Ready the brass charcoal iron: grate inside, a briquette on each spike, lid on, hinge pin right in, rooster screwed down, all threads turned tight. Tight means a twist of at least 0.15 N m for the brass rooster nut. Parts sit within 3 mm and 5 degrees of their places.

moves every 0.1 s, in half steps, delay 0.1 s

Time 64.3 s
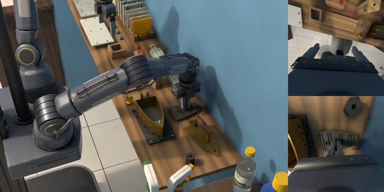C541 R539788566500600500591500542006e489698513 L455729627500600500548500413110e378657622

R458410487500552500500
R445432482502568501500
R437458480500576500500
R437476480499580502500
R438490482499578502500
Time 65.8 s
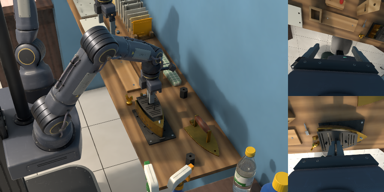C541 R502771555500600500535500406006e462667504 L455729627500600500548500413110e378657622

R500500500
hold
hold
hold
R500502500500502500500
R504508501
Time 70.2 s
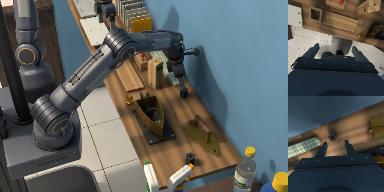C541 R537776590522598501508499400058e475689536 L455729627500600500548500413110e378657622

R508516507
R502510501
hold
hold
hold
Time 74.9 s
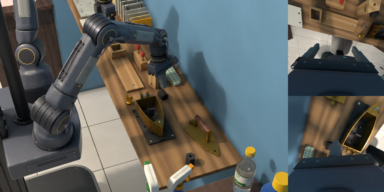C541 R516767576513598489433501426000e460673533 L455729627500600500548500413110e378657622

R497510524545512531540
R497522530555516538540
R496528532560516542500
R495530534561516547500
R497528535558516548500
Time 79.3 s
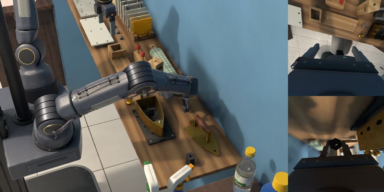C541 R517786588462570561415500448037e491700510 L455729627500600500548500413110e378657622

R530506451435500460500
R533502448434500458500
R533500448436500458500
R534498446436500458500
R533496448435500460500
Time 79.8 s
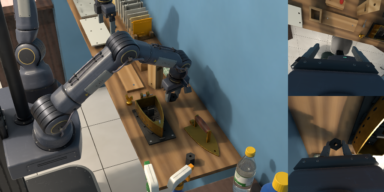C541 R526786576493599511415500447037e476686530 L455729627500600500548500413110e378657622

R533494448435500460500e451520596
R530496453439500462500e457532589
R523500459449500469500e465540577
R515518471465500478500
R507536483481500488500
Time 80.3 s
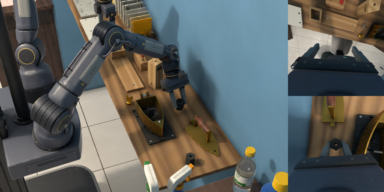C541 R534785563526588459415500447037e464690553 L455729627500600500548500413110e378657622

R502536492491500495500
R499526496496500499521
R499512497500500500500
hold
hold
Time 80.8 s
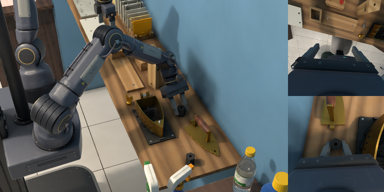C541 R536792561530582451415500447037e463697559 L455729627500600500548500413110e378657622

hold
hold
R499496497
R499484497504502501500
R498472499508506501500
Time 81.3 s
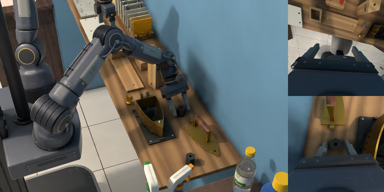C541 R535792561530582451415500448058e463697559 L455729627500600500548500413110e378657622

R498474499522514503500
R497482501538526506500
R498486499549536511500
R496486499552540514500
R497486501545536516500
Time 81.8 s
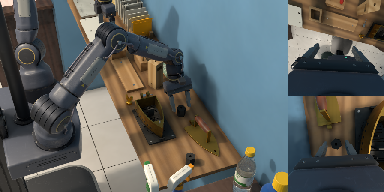C541 R535787562516595473405507468058e467689548 L455729627500600500548500413110e378657622

R497486501539532517500
R497488501529524514500
R498492499520518509500
R497496501511510506500
R496498499505506504500
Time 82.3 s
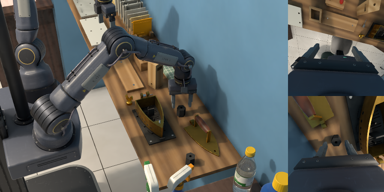C541 R535784562502600498400501493058e474685533 L455729627500600500548500413110e378657622

hold
R498498499
hold
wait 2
R499512497
R499526497502500501500
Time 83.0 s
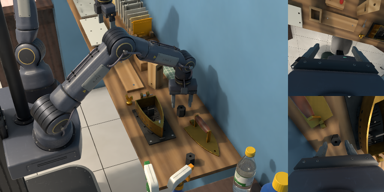C541 R535784563500600500400500495058e474685532 L455729627500600500548500413110e378657622

R499532497
R501526498
R498514499
hold
hold
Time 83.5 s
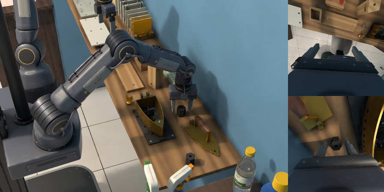C541 R535791562500600500400500495058e476688533 L455729627500600500548500413110e378657622

R500498500500500500460
R500498500500500500460
R499498497500500500460
hold
R498498499500500500460
R498500499500500500466
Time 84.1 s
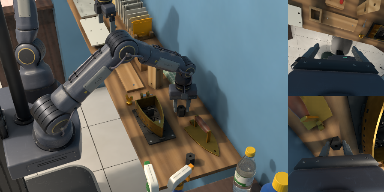C541 R535791562500600500400500495034e476688533 L455729627500600500548500413110e378657622

hold
hold
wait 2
R498480499
R496458499
R490428499501496498500
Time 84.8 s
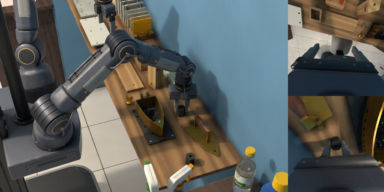C541 R535790562500600500400500495032e476688533 L455729627500600500548500413110e378657622

R475410498500494500500
R445410501500488500500
R415428502500480500500
R392454501500474500500
R382484500497472501500
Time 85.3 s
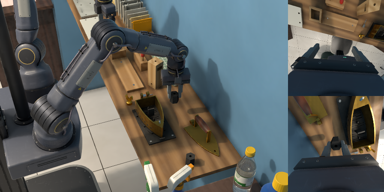C541 R524769563501600501401501485032e464673527 L455729627500600500548500413110e378657622

R391512501497474501500
R411530501500480500500e475482486
R446540499500488500500
R479538500
R496530501
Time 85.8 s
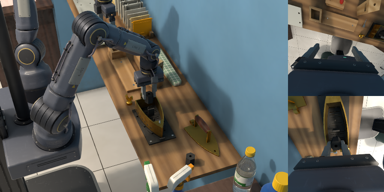C541 R500773563501600500406501466032e454665523 L455729627500600500548500413110e378657622

R498518499
R499508497502500501500
hold
hold
hold
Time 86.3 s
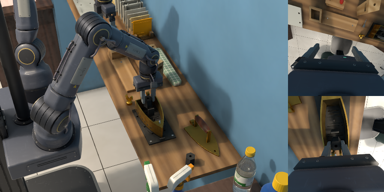C541 R499777563500600500406500466032e456666524 L455729627500600500548500413110e378657622

hold
R499508497500498500500
R499518497
R499526497
R499526497
R499524497
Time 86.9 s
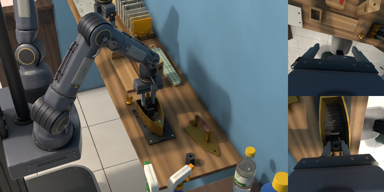C541 R500782563500600500406500465032e457668526 L455729627500600500548500413110e378657622

R498522499
hold
R499504497
R501500498
hold
R499500497500500500510
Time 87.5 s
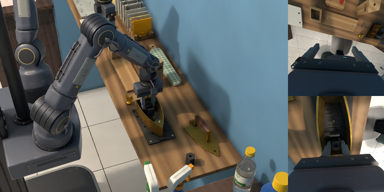C541 R500785563500600500406500465032e459669528 L455729627500600500548500413110e378657622

R498500499500500500507
hold
hold
R499496497
R499480497
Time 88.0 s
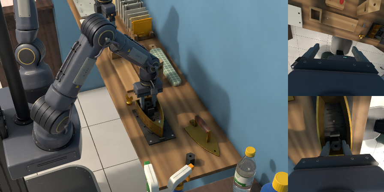C541 R500786563500600500406500465039e459670528 L455729627500600500548500413110e378657622

R499462497
R505436491
R512422476500500500519
R530434446500498500500
R548456416
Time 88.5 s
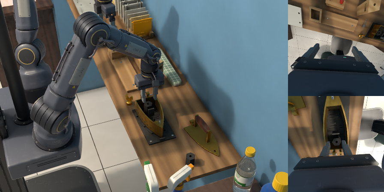C541 R501772560500600500406500465039e455665522 L455729627500600500548500413110e378657622

R558482397500498500500
R559500395
R559506393
R559506393498498499500
R559506393
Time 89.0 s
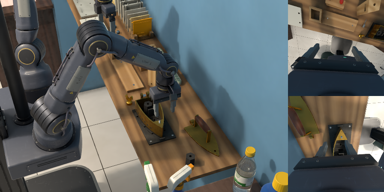C541 R517769533500600500407500463058e458664508 L455729627500600500548500413110e378657622

R561506394500498500500
R560506397500498500500
R559510395501498498500
R553520406
R544530422500498500500
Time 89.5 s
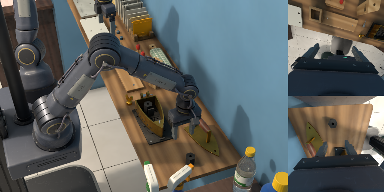C541 R533771505500600500408500462058e466670499 L455729627500600500548500413110e378657622

R529536448
R512534475
R502524492499500497500
R498514499
R498506499
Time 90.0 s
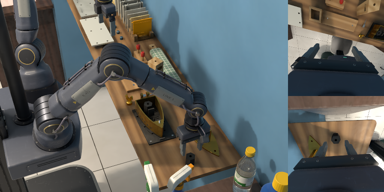C541 R539780496500600500408500461058e474677496 L455729627500600500548500413110e378657622

hold
hold
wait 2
R499510502500502500500
R499522502
R500536500500504500500
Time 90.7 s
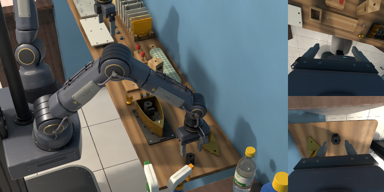C541 R539782496500600500408500462058e475677496 L455729627500600500548500413110e378657622

R498540499
R498534499
R498522499
R497510501
R497502501
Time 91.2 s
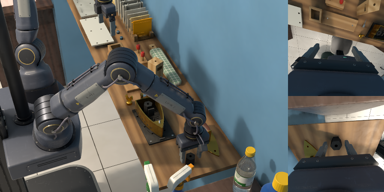C541 R539791496500600500407500463058e478681497 L455729627500600500548500413110e378657622

hold
R498498499500500500460
R498498499500500500460
R498498499500500500460
R498498499500500500460
R498498499500500500462
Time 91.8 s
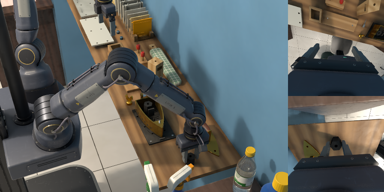C541 R539791496500600500407500463032e479682497 L455729627500600500548500413110e378657622

hold
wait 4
R497482501
R497460503
R488436519
R473424538
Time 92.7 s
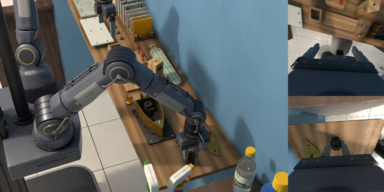C541 R539787496500600500407500463032e477680497 L455729627500600500548500413110e378657622

R455426561500502500500
R444440579
R437452593
R436460595
R434462594500502500500e457472516
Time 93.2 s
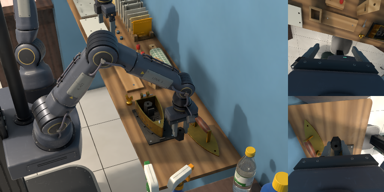C541 R528770513500600500407500464032e463667501 L455729627500600500548500413110e378657622

R434464596
R434476596
R437496593
R447530575500502500500
R462558555
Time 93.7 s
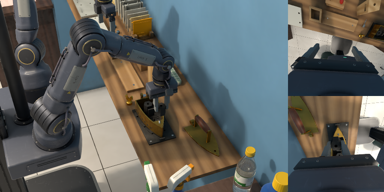C541 R511764539501600500407500465032e453661507 L455729627500600500548500413110e378657622

R481560527
R490546512
R496528501502500501500
R498514499
R499506497
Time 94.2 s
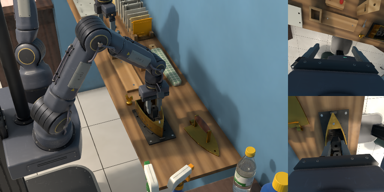C541 R505776547500600500406500465032e457664515 L455729627500600500548500413110e378657622

hold
hold
hold
hold
R500508500
R500520500
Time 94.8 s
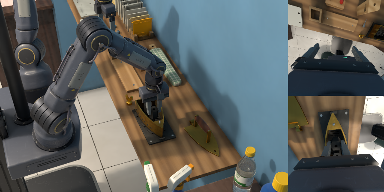C541 R505777547500600500406500465032e457665515 L455729627500600500548500413110e378657622

R498526499
R499526497
R499524497
R499522497
hold
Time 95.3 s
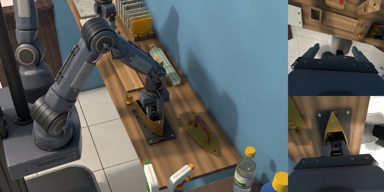C541 R506784547500600500406500465032e461667518 L455729627500600500548500413110e378657622

R498502499
R498500499
hold
R498500499500500500510
R498500499500500500507
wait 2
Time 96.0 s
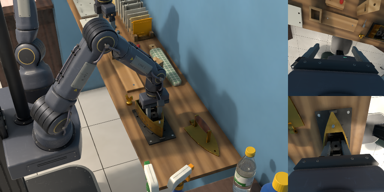C541 R505786547500600500406500465041e461668518 L455729627500600500548500413110e378657622

R498496499
R498478499
R503458497
R521436492
R545428485500498500513
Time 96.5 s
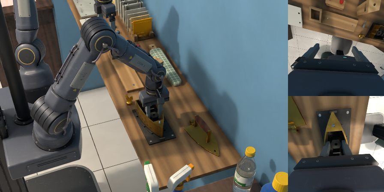C541 R506781546500600500406500465039e459666517 L455729627500600500548500413110e378657622

R584444474500494500500
R610472466500492500500
R621488463500494500500
R623490462500494500500
R615490463501494498500
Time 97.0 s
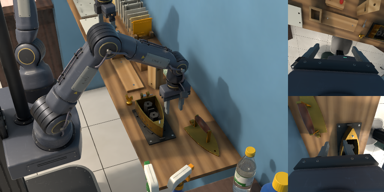C541 R528770540500600500408500461052e466671513 L455729627500600500548500413110e378657622

R608492465501494498500
R580500473501494498500
R554510483
R525512493
R509512499
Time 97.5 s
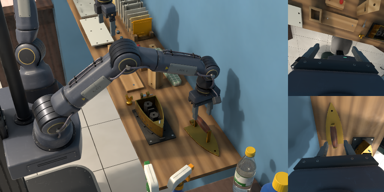C541 R553770532500600500410500457052e481685513 L455729627500600500548500413110e378657622

hold
hold
R498498499
hold
hold
R498514499
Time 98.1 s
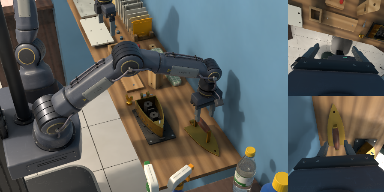C541 R554772532500600500410500457052e482687514 L455729627500600500548500413110e378657622

R498532499498500499500
R498548499
R498556499
R498548499
R498536499
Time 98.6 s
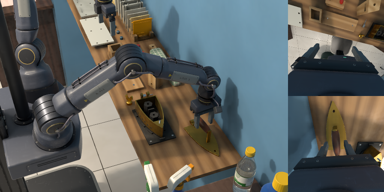C541 R554782532500600499410500457052e484690515 L455729627500600500548500413110e378657622

R497516501
R497504501
R498498499
R498498499500498500460
R498498499500500500460
R498498499500500500460
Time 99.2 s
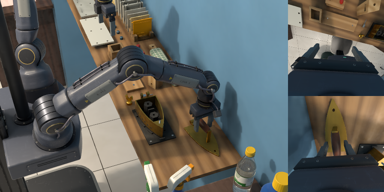C541 R554786532500600500410500456052e485692515 L455729627500600500548500413110e378657622

R498498499500500500460
R498498499500500500465
hold
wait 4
R498480499
R494460500
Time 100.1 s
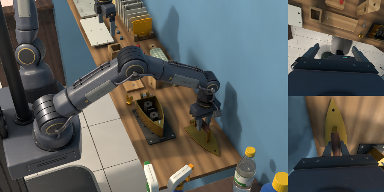C541 R554786532500600499410500457027e486692515 L455729627500600500548500413110e378657622

R478432510
R454414519500502500500
R428414529500504500500
R407432535500506500500
R394444542500506500500
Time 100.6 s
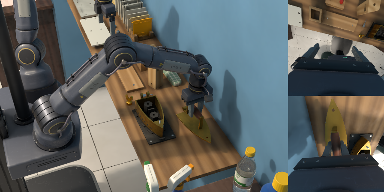C541 R543769537500600500409500458027e476680515 L455729627500600500548500413110e378657622

R391452545500506500500
R391454545500506500500
R394458542500506500500e437458482
R399468541e445466482
R409484536502504501500
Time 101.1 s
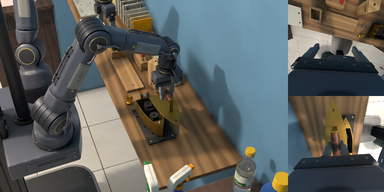C541 R515758548501600500407500463027e456664512 L455729627500600500548500413110e378657622

R437504526
R464520514500502500500
R486522504
R494514500
hold
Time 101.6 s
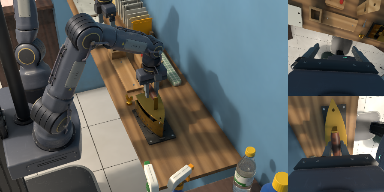C541 R503761553500600500406500465027e450661512 L455729627500600500548500413110e378657622

hold
hold
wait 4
R498500508
R496506513
R497506510
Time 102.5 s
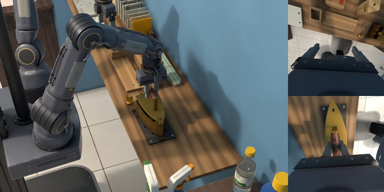C541 R503762554500600500406500465027e451661513 L455729627500600500548500413110e378657622

R497506503
R498506499
R498506499
R499502497
hold
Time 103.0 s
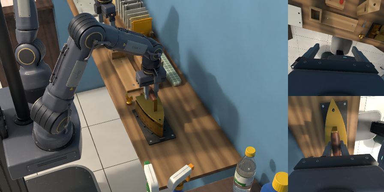C541 R503765555500600500406500465027e452662515 L455729627500600500548500413110e378657622

hold
hold
R498502499
R498510499
R498514499
R498510499
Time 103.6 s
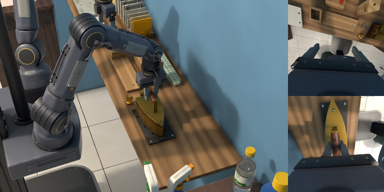C541 R503767555501600500406501465027e453662515 L455729627500600500548500413110e378657622

R496504499
hold
hold
R498500499
R498504499500500500519
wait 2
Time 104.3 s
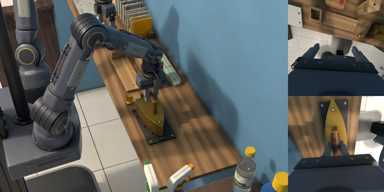C541 R503768555500600500406500465027e453663516 L455729627500600500548500413110e378657622

hold
hold
hold
R499494497
R499480497
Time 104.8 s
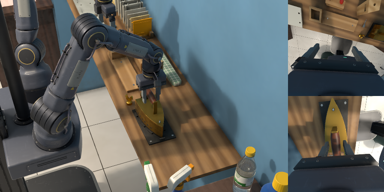C541 R503769555500600500406500465046e453663516 L455729627500600500549500413110e378657622

R496462499
R487442502500492500500
R475436507500480500482
R447462515498458499500
R420500521496438499500
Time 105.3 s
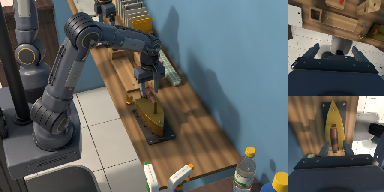C541 R500758556500600500409500459046e449660512 L455729627500600500548500413110e378657622

R416520526496430501500
R423526530496428501500
R448528538497428501500
R470528547497428501500
R498530558497428503500
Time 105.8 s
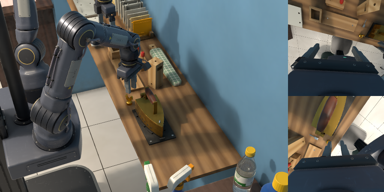C541 R481762564502600497451498413028e445658512 L455729627500600500548500413110e378657622

R521530565495426503500
R544534573495428503500
R555542576497430503500
R551558564497442501500
R538566546500456500500
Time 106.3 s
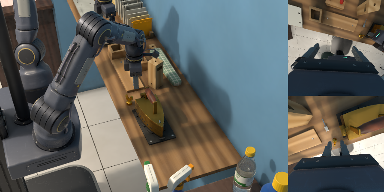C541 R488772582502600494515494401028e458669528 L455729627500600500548500413110e378657622

R521558526500474500500
R509544511500490500500
R501528503
R501516498
hold
